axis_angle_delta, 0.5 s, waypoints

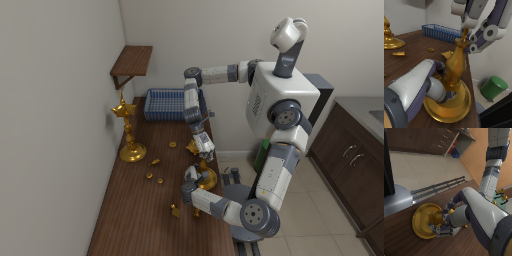R 341 101 972, -2 -2 -100, -53 85 0, 3, tips 15 34 123, 20 43 123, 8 59 126, -10 43 56, -22 42 51. L 354 109 853, -62 -46 -64, -50 86 -12, 40, tips 15 -20 124, 23 -78 125, 6 -71 125, -10 -43 56, -22 -42 51. Base. Camera 476 770 1721, -6 -76 -64, -100 5 4

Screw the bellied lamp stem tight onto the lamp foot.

right position: 0.1 -0.1 0.0; gripper: 0.0; thumb: 0.0 1.3 -0.4; index: 0.1 -0.5 -0.2; middle: -0.2 -1.6 -0.7; ring: 0.0 0.0 0.0; little: 0.0 0.0 0.0
left position: -0.2 0.0 -0.3; rotation: 0.96 0.29 -0.01 0.7; gripper: 2.4; thumb: 0.5 -3.1 -0.9; index: -0.1 1.6 -0.4; middle: -0.1 1.5 -0.5; ring: 0.0 0.0 0.0; little: 0.0 0.0 0.0
base: 0.0 0.0 0.0
